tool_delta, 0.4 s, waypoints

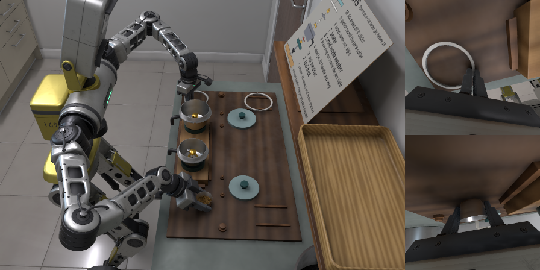R 14 1003 711, 67 73 12, -18 0 98, 52. L -49 1006 1222, 0 100 0, -53 0 -85, 5. Base. Camera 1880, 0 70 71, 100 -1 0

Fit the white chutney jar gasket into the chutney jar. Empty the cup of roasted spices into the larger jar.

R500500500500500500490 L503504475500500500495 B500500500
